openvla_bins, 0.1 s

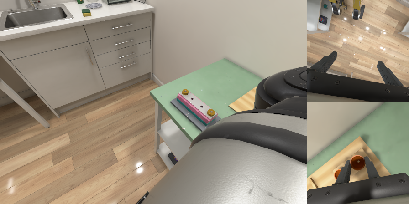R 706 104 439, 39 56 73, 14 74 -65, 36. L -355 66 110, 0 66 75, -74 50 -44, 110. Base. Head -42 49. Camera 488, 0 -66 -75

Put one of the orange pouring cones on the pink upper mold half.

113 115 129 127 122 123 2 128 128 128 128 128 128 255 128 128 128 128 128
